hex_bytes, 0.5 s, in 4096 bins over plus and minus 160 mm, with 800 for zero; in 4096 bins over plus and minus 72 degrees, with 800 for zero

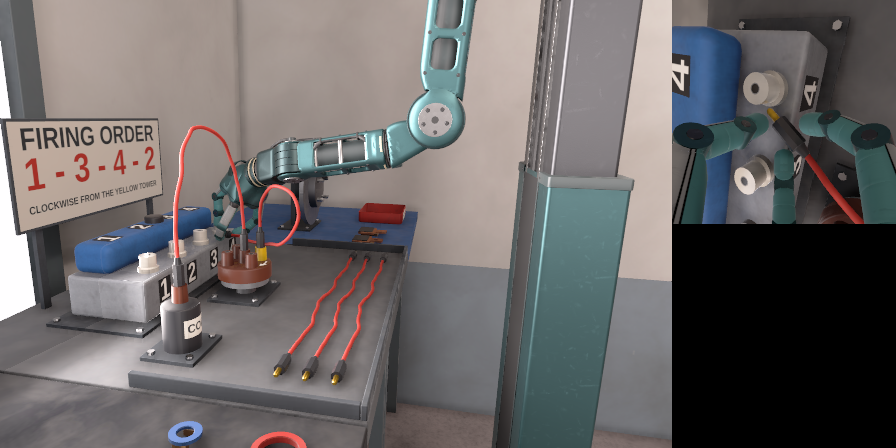R -229 234 973, -45 83 32, 67 56 -49, 31, tips 0 -24 152, 21 12 152, -21 12 152. Base. Camera 1130, 0 22 98, 100 -2 0

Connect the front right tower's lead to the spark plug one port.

7FF81E823800800800FFF80088A7CB75D7A37B48A67A17B3800800800
